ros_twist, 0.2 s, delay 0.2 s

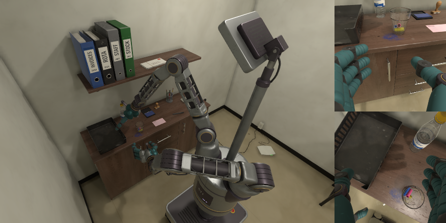R 338 -856 180, 24 -47 -85, -89 -45 0, 195, tips 0 -117 232, 37 106 235, 0 107 235, -37 109 235. L 302 -626 19, -18 -92 -35, -98 19 -1, 114, tips 0 72 232, 37 -70 235, 0 -70 235, -37 -69 235. Camera 723 282 1263, -46 -61 -65, -81 58 2

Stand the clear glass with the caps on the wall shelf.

right_twist: {linear: {x: -0.159, y: 0.047, z: -0.021}, angular: {x: -0.16, y: -0.14, z: 0.35}}
right_gripper: {position: 0.165}
right_thumb: {thumb_x: 0.000, thumb_y: 0.041, thumb_z: 0.002}
right_index: {index_x: 0.000, index_y: -0.039, index_z: 0.000}
right_middle: {middle_x: 0.000, middle_y: -0.036, middle_z: 0.000}
right_ring: {ring_x: 0.000, ring_y: -0.036, ring_z: 0.000}
left_twist: {linear: {x: 0.001, y: -0.002, z: -0.002}, angular: {x: 0.00, y: 0.00, z: 0.00}}
left_gripper: {position: 0.115}
left_thumb: {thumb_x: 0.000, thumb_y: 0.000, thumb_z: 0.000}
left_index: {index_x: 0.000, index_y: 0.000, index_z: 0.000}
left_middle: {middle_x: 0.000, middle_y: 0.000, middle_z: 0.000}
left_ring: {ring_x: 0.000, ring_y: 0.000, ring_z: 0.000}
